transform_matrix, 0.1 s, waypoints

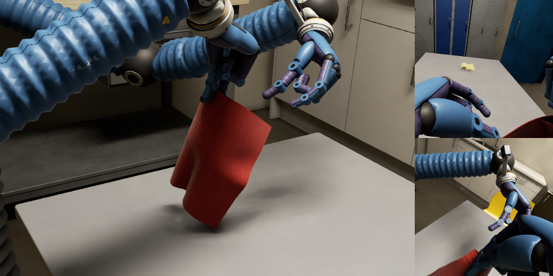R 812 -155 252, -23 19 -95, 64 77 0, 0, tips 17 30 144, 15 43 143, 7 37 68, -10 35 57. L 918 -80 232, -49 -65 -59, -80 60 0, 28, tips 16 -10 144, 15 -71 142, 6 -35 80, -9 -32 71. Camera 1002 -994 560, -21 89 -41, 97 24 3
right matrix: -0.732 0.643 -0.226 0.812 0.613 0.766 0.192 -0.155 0.297 0.002 -0.955 0.252; gripper: 0.000; thumb: 0.017 0.030 0.144; index: 0.015 0.043 0.143; middle: 0.007 0.037 0.068; ring: -0.010 0.035 0.057
left matrix: -0.354 -0.799 -0.487 0.918 -0.467 0.602 -0.647 -0.080 0.810 -0.002 -0.587 0.232; gripper: 0.028; thumb: 0.016 -0.010 0.144; index: 0.015 -0.071 0.142; middle: 0.006 -0.035 0.080; ring: -0.009 -0.032 0.071

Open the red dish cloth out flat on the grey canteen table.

right matrix: -0.776 0.583 -0.242 0.812 0.556 0.813 0.174 -0.155 0.299 0.000 -0.954 0.252; thumb: 0.017 0.061 0.139; index: 0.021 0.014 0.124; middle: 0.007 0.037 0.066; ring: -0.009 0.035 0.058
left matrix: -0.341 -0.812 -0.474 0.919 -0.476 0.584 -0.657 -0.082 0.811 0.001 -0.586 0.224; gripper: 0.025; thumb: 0.015 -0.011 0.144; middle: 0.006 -0.034 0.081; ring: -0.009 -0.032 0.070
